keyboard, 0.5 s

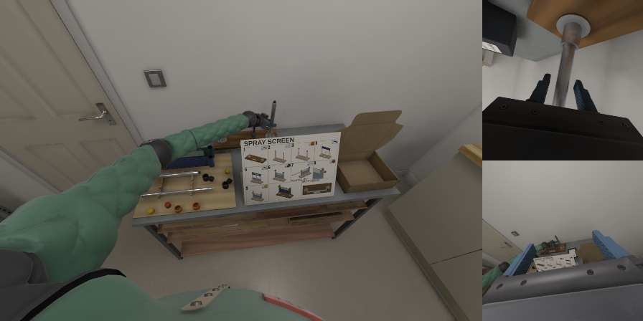R 592 -16 316, -29 31 91, 96 13 26, 110. L 181 667 897, 70 50 52, -59 -1 81, 46. Base. Head 8 48. Camera 1600, 0 75 66, 100 0 0

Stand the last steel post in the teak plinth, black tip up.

L> a25 r18 s18 j1
